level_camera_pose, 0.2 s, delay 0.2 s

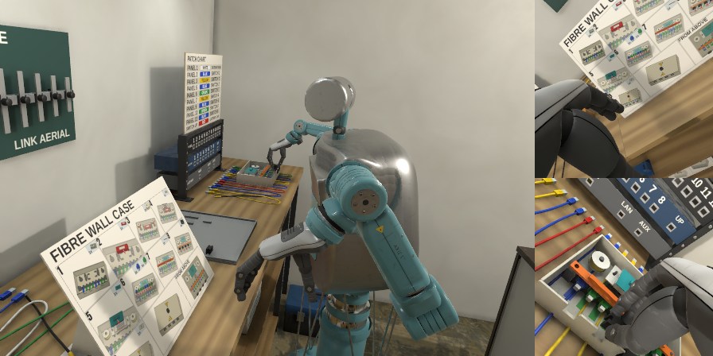R 80 489 1763, -2 100 2, -99 -2 17, 9, tips 15 34 124, 21 57 125, 4 58 126. L 48 375 549, 0 100 0, 100 0 -3, 96, tips 15 12 123, 21 -106 124, 4 -106 125. Base. Camera 574, 2 30 95, 100 -8 0
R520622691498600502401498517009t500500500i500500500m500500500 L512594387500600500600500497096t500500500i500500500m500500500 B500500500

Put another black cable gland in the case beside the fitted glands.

R520624692498600502402498517000t500515495i499489496m500495498
